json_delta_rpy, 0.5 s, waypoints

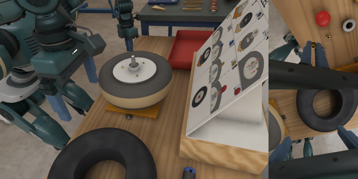R 457 -297 267, 1 -1 -100, 0 -100 1, 110. L 364 247 67, 0 0 -100, 80 -60 0, 10. Base. Camera 685 -541 529, -29 70 -65, 95 30 -10

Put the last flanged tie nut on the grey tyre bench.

{"right": {"position": {"x": 0.0, "y": -0.1, "z": -0.4}}, "left": {"position": {"x": 0.4, "y": -0.6, "z": -53.5}, "rotation": {"roll": 0.1, "pitch": -0.5, "yaw": -3.9}, "grip": 0.00}, "base": {"forward": -0.2, "left": 0.1, "turn_left": 0.0}}
